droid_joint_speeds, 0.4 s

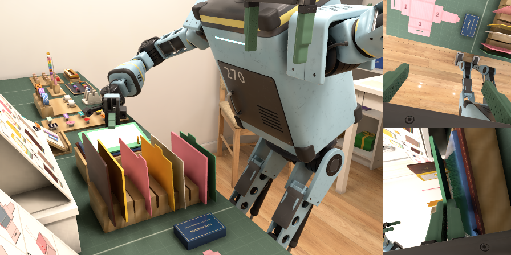R joints 60 68 -65 109 -16 29 -23, 459 -186 97, 33 93 -17, 0 -19 -98, 4. L joints 20 118 38 117 -49 102 -138, 329 353 402, 0 0 -100, 0 -100 0, 110. Torso joints 424. Base. Camera 738 810 506, -45 -81 -38, -87 49 0

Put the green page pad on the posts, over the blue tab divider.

[0.00, 0.00, -0.01, 0.00, -0.01, -0.01, 0.01, 0.88, 0.00, 0.00, 0.00, 0.00, 0.00, 0.00, 0.00, 0.00, 0.000, 0.000, 0.000, 0.000]
